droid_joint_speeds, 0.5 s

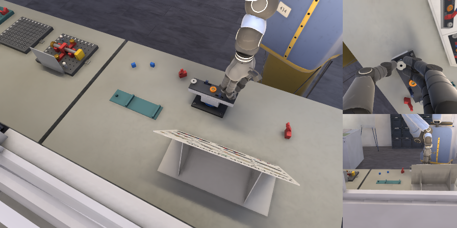R joints 141 8 -125 122 -42 29 -153, 570 68 981, 1 1 -100, 99 -11 1, 13, tips 0 -18 176, 15 17 178, -15 17 177. Torso joints 553. Base. Camera 1088 376 1746, -29 -44 -85, -77 63 -6

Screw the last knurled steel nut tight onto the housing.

[-0.02, -0.03, -0.01, 0.00, 0.03, -0.05, 0.02, 1.00, 0.000, 0.000, 0.000, 0.000, 0.000, 0.000, 0.000, 0.000, 0.000, 0.001, 0.000, 0.000, 0.000]
